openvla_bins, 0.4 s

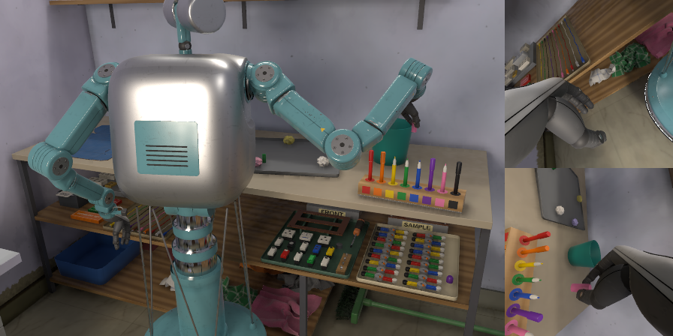R 491 -138 1438, 51 73 46, -27 -37 89, 3, tips 15 33 124, 16 58 125, 7 44 63. L -480 276 1728, -1 99 13, -20 13 -97, 46, tips 15 -16 124, 21 -77 125, 4 -77 125. Base. Camera 1456, -4 -92 -38

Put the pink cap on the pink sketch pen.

184 155 105 132 179 149 0 128 128 128 128 128 128 128 128 128 128 128 128 128 128 128 123 128 128 128 128 128 128 128 128 128 128 128 128
